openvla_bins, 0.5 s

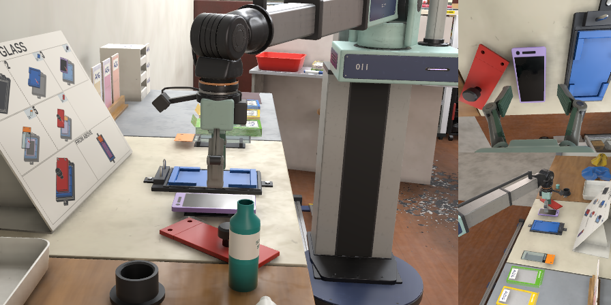R -21 36 952, -3 95 30, 3 -30 95, 81. Camera 381, 2 -96 -29

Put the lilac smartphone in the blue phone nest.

127 136 129 128 128 128 215
